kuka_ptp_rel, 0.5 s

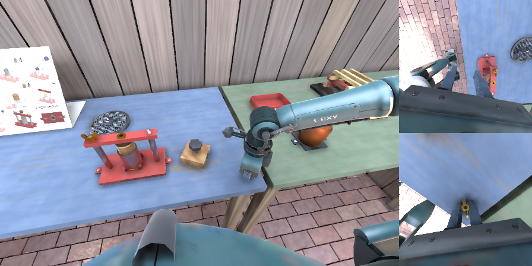R joints 101 51 -124 122 -97 65 15, 365 -214 862, -1 -1 -100, 83 -56 0, 17. L joints 120 69 -86 116 -64 113 -57, 340 307 1156, -1 -1 -100, 94 -34 -1, 40. Torso joints 397. Base. Camera 109 -15 1327, 70 -13 -71, -18 -98 0

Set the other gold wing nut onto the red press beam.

R: PTP_REL {A1 5.85, A2 -4.24, A3 3.94, A4 0.01, A5 8.45, A6 4.26, A7 -3.36}
R: GRIP(9.9)
L: PTP_REL {A1 0.04, A2 0.08, A3 0.02, A4 -0.04, A5 0.02, A6 0.06, A7 -0.09}
